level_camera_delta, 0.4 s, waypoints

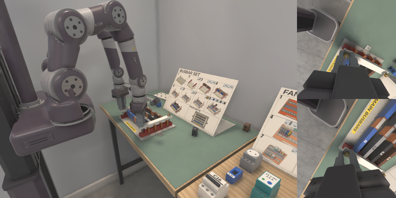R -60 416 701, -1 100 1, 23 -1 97, 21. L -188 416 910, 0 100 1, 63 0 78, 21. Base. Camera 1361, -2 38 92, 100 6 0

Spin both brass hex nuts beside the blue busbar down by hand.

R500500500500466500486 L500501500499467500486 B500500500
